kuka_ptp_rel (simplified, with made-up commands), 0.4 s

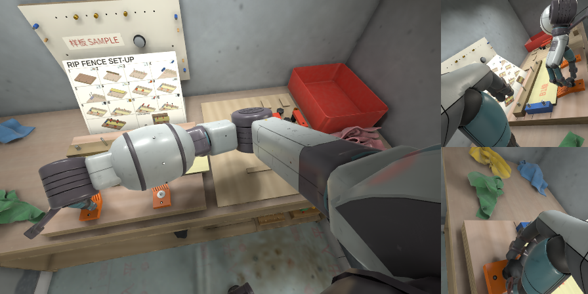R joints 71 13 -82 113 26 -83 62, 516 233 85, -1 2 -100, 86 52 0, 25, tips 18 36 152, 35 81 154, 9 81 154. L joints 84 77 -74 79 144 -74 -87, 636 511 241, 9 -33 -94, -22 91 -35, 119, tips 21 14 152, 30 -130 154, 6 -130 154. Torso joints 528. Base. Head -27 54. Camera 144 -34 654, 53 -27 -81, -46 -89 0

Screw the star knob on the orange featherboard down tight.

R: GRIP(43.3)
R: SET_thumb({thumb_x 1.9, thumb_y -11.0, thumb_z 0.6})
R: SET_index({index_x -0.1, index_y 11.3, index_z 0.6})
R: SET_middle({middle_x -0.1, middle_y 10.5, middle_z -0.1})
L: PTP_REL {A1 0.03, A2 -0.04, A3 0.00, A4 0.01, A5 -0.04, A6 0.02, A7 0.06}
